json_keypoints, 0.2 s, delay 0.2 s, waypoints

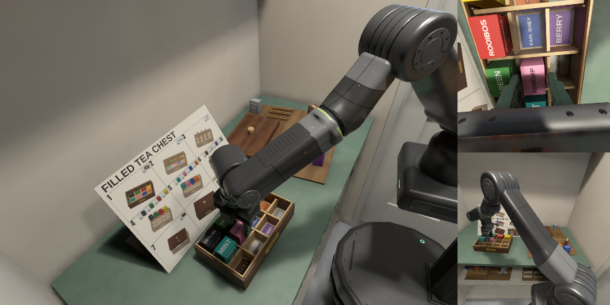R 555 425 81, 0 0 -100, -98 17 0, 42. Base. Camera 348 755 667, 41 -65 -64, -89 -45 -11
{"arm": {"points": [554.5, 424.7, 201.2, 585.5, 419.3, 81.3, 524.3, 430.1, 81.1]}, "base": [0.0, 0.0, 0.000]}

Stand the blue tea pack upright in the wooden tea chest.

{"arm": {"points": [545.8, 384.7, 241.2, 577.0, 379.7, 121.4, 515.6, 389.8, 121.1]}, "base": [0.5, -0.7, 0.000]}
